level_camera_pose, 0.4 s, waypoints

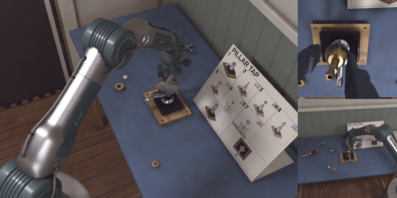R 69 1063 930, 0 100 0, 11 0 -99, 52. Base. Camera 2000, -1 77 64, 100 1 0
R517766482500600500511500401052 B500500500

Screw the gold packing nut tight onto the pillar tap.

R518766483500600500519500402052
